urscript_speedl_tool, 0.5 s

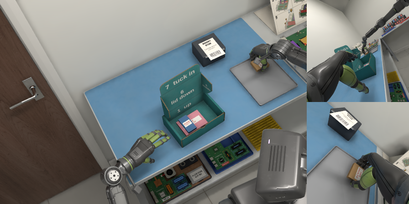R 303 1355 1062, 0 100 1, -44 -1 90, 52, tips 15 12 124, 21 79 125, 4 79 125, -13 79 122, -27 76 109. L -143 1264 618, 49 75 46, -55 67 -51, 96, tips 15 12 123, 22 -106 124, 4 -106 125, -12 -107 121, -27 -101 104. Base. Camera 2231, -11 83 55, 99 13 0

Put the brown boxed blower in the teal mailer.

speedl(in_tool([0.088, -0.057, -0.111, 0.00, 0.00, -0.03]), a=5) # right
rq_move(158) # right
set_thumb([-0.001, 0.002, 0.000]) # right
set_index([0.000, -0.004, -0.001]) # right
set_middle([0.000, -0.004, -0.002]) # right
set_ring([0.000, 0.000, 0.000]) # right
set_little([0.000, -0.004, 0.000]) # right
speedl(in_tool([0.001, 0.000, 0.000, 0.00, 0.00, 0.00]), a=5) # left
rq_move(0) # left
set_thumb([0.000, 0.000, 0.000]) # left
set_index([0.000, 0.000, 0.000]) # left
set_middle([0.000, 0.000, 0.000]) # left
set_ring([0.000, 0.000, 0.000]) # left
set_little([0.000, 0.000, 0.000]) # left
set_base([0.000, 0.000, 0.000])
